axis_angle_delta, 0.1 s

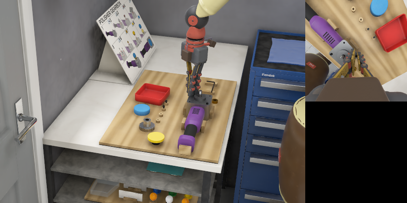R 539 -115 96, 0 0 -100, 76 -65 0, 7. Base. Camera 385 1549 943, 15 -87 -48, -98 -19 2

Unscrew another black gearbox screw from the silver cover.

position: -0.1 0.1 -0.1; rotation: 0.14 0.79 -0.60 0.1; gripper: 2.2
